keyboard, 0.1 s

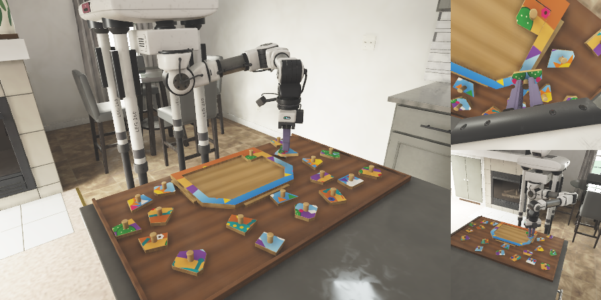R 176 356 827, 0 100 0, 24 0 97, 13. Base. Camera 1358, -1 40 91, 100 4 0

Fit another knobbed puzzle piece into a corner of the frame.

> a9 f2 s12 e8 x5
